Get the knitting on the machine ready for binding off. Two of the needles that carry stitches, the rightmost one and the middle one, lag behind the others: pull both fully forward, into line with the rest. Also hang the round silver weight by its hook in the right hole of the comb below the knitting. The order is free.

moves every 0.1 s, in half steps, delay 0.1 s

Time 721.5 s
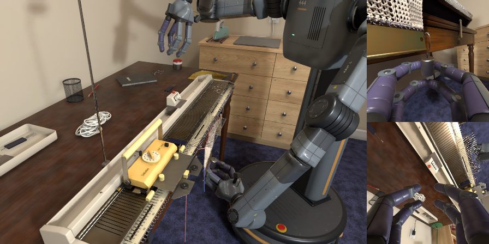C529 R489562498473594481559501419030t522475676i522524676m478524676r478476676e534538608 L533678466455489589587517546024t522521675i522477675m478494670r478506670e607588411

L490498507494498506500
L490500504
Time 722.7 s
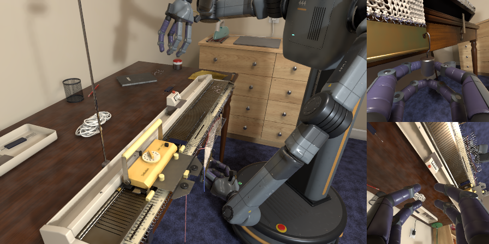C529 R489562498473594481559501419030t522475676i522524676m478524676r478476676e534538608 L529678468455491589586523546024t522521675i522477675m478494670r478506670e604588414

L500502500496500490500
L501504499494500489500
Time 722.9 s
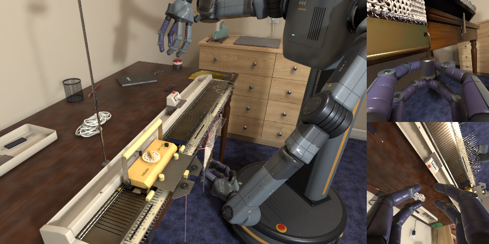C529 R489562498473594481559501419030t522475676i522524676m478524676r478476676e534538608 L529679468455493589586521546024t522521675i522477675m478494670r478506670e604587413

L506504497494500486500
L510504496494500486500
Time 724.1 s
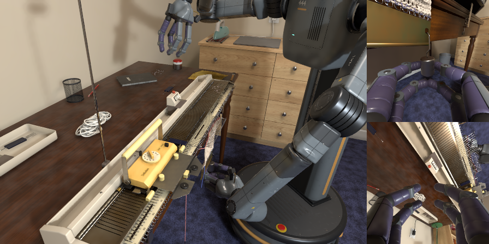C529 R489562498473594481559501419030t522475676i522524676m478524676r478476676e534538608 L532683465455511589589506544024t522521675i522477675m478494670r478506670e604578400

hold
hold
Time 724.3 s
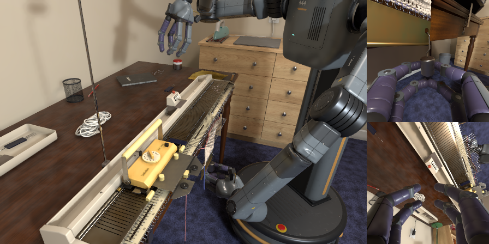C529 R489562498473594481559501419030t522475676i522524676m478524676r478476676e534538608 L533683465455511589589506544024t522521675i522477675m478494670r478506670e604578400

hold
hold
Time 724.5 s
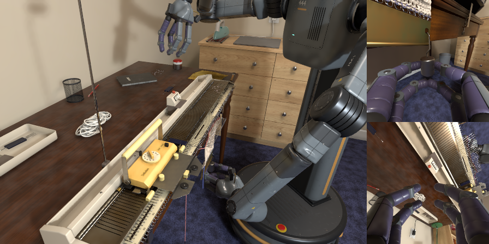C529 R489562498473594481559501419030t522475676i522524676m478524676r478476676e534538608 L533683465455511589589506544024t522521675i522477675m478494670r478506670e604578400

hold
hold
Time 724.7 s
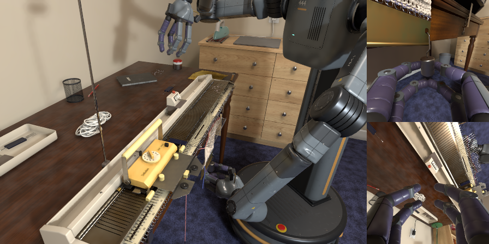C529 R489562498473594481559501419030t522475676i522524676m478524676r478476676e534538608 L533683465455511589589506544024t522521675i522477675m478494670r478506670e604578400

hold
hold
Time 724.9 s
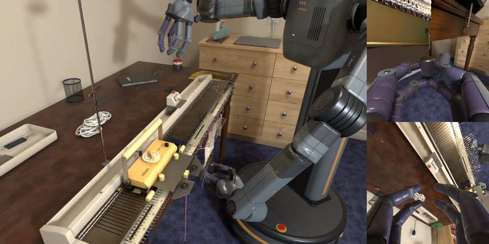C529 R489562498473594481559501419030t522475676i522524676m478524676r478476676e534538608 L533683465455511589589506544024t522521675i522477675m478494670r478506670e604578400

hold
hold
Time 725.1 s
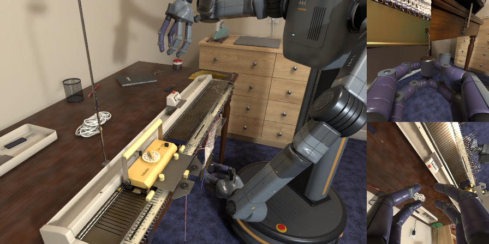C529 R489562498473594481559501419030t522475676i522524676m478524676r478476676e534538608 L533683465455511589589506544024t522521675i522477675m478494670r478506670e604578400

hold
hold
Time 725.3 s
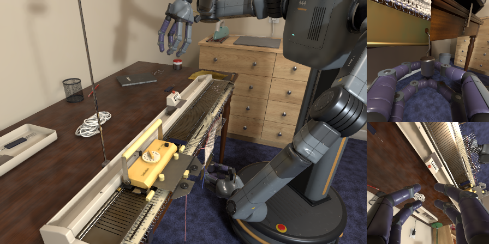C529 R489562498473594481559501419030t522475676i522524676m478524676r478476676e534538608 L533683465455511589589506544024t522521675i522477675m478494670r478506670e604578400

hold
Lt500477490i499534486m500519490r500481490
Lt500492497i500512496m500507497r500493497
Lt500501500i500499500m500499500r500501500
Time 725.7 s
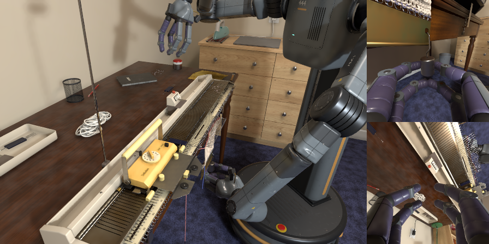C529 R489562498473594481559501419030t522475676i522524676m478524676r478476676e534538608 L533683465455511589589506544025t522521675i522477675m478494670r478507670e604578400

Lt500502500i500498500m500498500r500502500
Lt500503500i500498500m500497500r500503500
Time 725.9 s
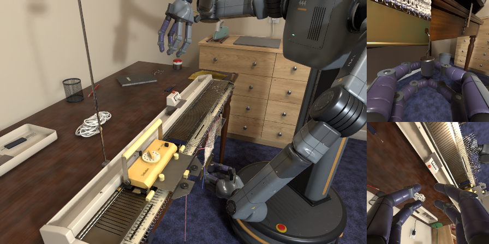C529 R489562498473594481559501419030t522475676i522524676m478524676r478476676e534538608 L533683465455511589589506544027t522522675i522476675m478492670r478508671e604578400

Lt500504500i500497500m500497500r500503500
Lt500513500i500488500m500480503r500520503
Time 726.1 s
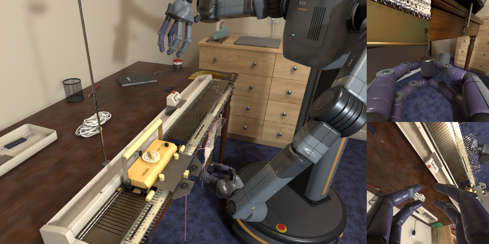C529 R489562498473594481559501419030t522475676i522524676m478524676r478476676e534538608 L533683465455511589589506544031t522524675i522474675m478491670r478509670e604578400

Lt500521501i500480501m500470505r500530505
Lt500516501i500484500m500471504r500529504
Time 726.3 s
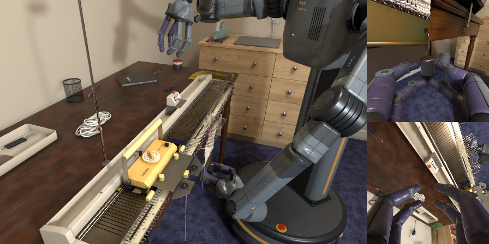C529 R489562498473594481559501419030t522475676i522524676m478524676r478476676e534538608 L533683465455511589589506544034t522526675i522473675m478489670r478511671e604578400

Li500492500m500481502r500519502
Lt500502500i500498500m500491501r500509501
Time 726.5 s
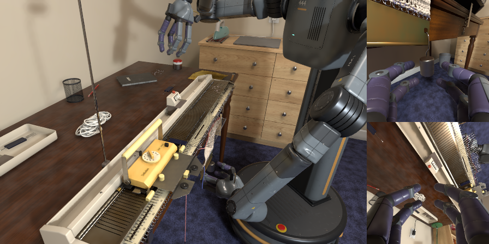C529 R489562498473594481559501419030t522475676i522524676m478524676r478476676e534538608 L533683465455511589589506544066t522542676i522458676m478465675r478535675e604578400

Lm500496501
hold
